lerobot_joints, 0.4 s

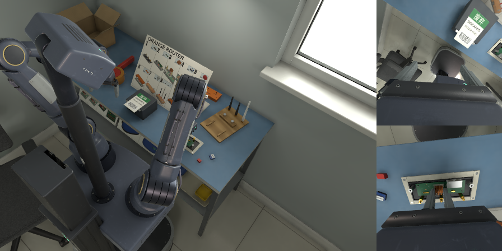R joints -32 50 -15 104 -13 35 36, 431 -49 30, 0 0 -100, 4 100 0, 19. L joints -8 -11 -14 125 -25 66 29, 279 300 213, 0 0 -100, 41 -91 0, 110. Torso joints 486. Base. Camera -245 -464 1119, 53 31 -79, 59 -80 8
{"right_j1.pos": -32.2, "right_j2.pos": 49.8, "right_j3.pos": -14.6, "right_j4.pos": 104.2, "right_j5.pos": -13.2, "right_j6.pos": 35.2, "right_j7.pos": 35.6, "right_grip.pos": 17, "left_j1.pos": -8.0, "left_j2.pos": -11.4, "left_j3.pos": -13.6, "left_j4.pos": 125.5, "left_j5.pos": -25.0, "left_j6.pos": 65.7, "left_j7.pos": 29.0, "left_grip.pos": 100, "t1.pos": 485.7, "forward.pos": 0.0, "left.pos": 0.0, "turn_left.pos": 0.0}

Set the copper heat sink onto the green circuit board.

{"right_j1.pos": -32.1, "right_j2.pos": 50.3, "right_j3.pos": -14.6, "right_j4.pos": 104.1, "right_j5.pos": -13.2, "right_j6.pos": 34.8, "right_j7.pos": 35.6, "right_grip.pos": 31, "left_j1.pos": -8.0, "left_j2.pos": -11.3, "left_j3.pos": -13.6, "left_j4.pos": 125.5, "left_j5.pos": -25.0, "left_j6.pos": 65.6, "left_j7.pos": 29.0, "left_grip.pos": 100, "t1.pos": 485.7, "forward.pos": 0.0, "left.pos": 0.0, "turn_left.pos": 0.0}
